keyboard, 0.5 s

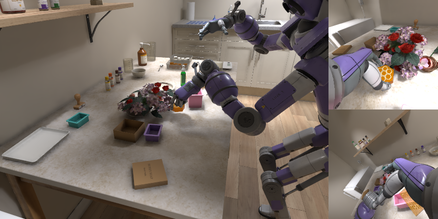R 230 183 1109, -23 34 -91, -96 4 26, 96, tips 15 -12 123, 21 106 124, 4 106 125, -13 107 122. L 54 475 936, -23 93 30, 79 0 61, 35, tips 15 -12 124, 15 -81 125, 6 -44 63, -10 -42 57. Camera 526, -1 47 88, 100 2 0

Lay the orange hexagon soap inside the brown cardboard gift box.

L> a43 r77 s69 e5 x15
